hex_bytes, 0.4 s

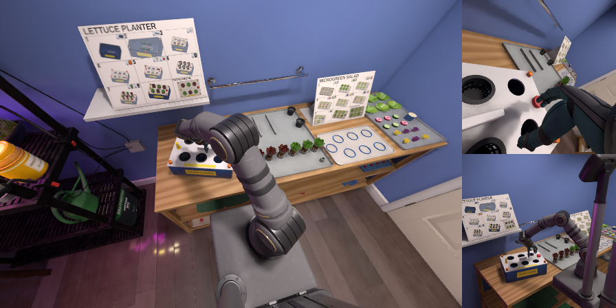R -82 608 466, 2 100 -2, 89 -1 46, 65, tips 13 0 104, 20 78 105, 6 78 105. Base. Head -13 55. Camera 1517, 0 82 58, 100 0 0

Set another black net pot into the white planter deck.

80080280080080080031B80080080080080080080080080088D2A3807800800
